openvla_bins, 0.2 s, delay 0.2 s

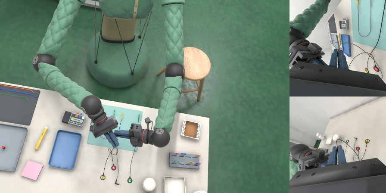R -132 214 1284, 47 85 25, -88 45 14, 5. L -130 175 1346, -97 -6 26, 13 76 64, 5. Camera 1465, 15 -40 -90

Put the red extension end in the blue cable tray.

128 126 131 128 127 126 0 128 128 128 128 128 128 0
